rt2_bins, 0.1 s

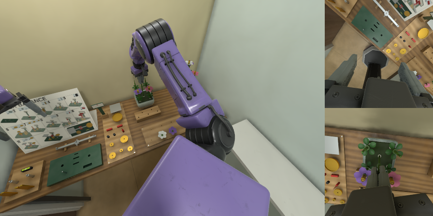R 574 -494 215, 10 -2 -99, -26 -96 0, 6. L 565 38 405, 0 0 -100, 0 -100 0, 94. Base. Head -55 52. Camera 93 -61 731, 35 -50 -79, -82 -58 0

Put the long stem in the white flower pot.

0 128 128 128 128 127 128 255 128 128 128 128 128 128 0 128 128 128 128 128
